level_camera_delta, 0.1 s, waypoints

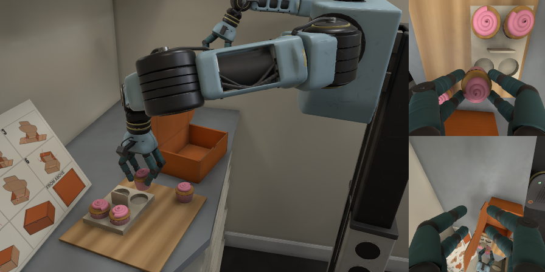R 37 299 1249, -43 90 -11, 87 38 -32, 28, tips 19 -22 131, 19 22 131, -19 21 131, -19 -21 131. L -147 498 752, 1 100 0, -93 1 37, 33, tips 19 24 131, 19 -25 131, -19 -25 131, -19 23 131. Base. Camera 1463, 1 45 89, 100 -3 0

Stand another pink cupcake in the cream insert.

R500500499500500501500t500500500i500500500m500500500r500500500 L485514507500499502485t500496499i500506499m500507498r500494499 B500500500
